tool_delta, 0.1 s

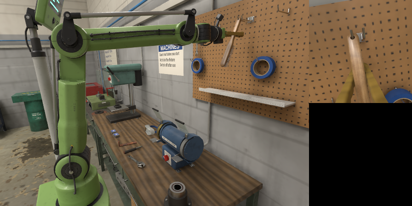R 454 -93 969, 89 1 45, 45 -4 -89, 0. Camera 744, -1 26 97, 100 5 0

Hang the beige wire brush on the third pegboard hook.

R488498526500498500501
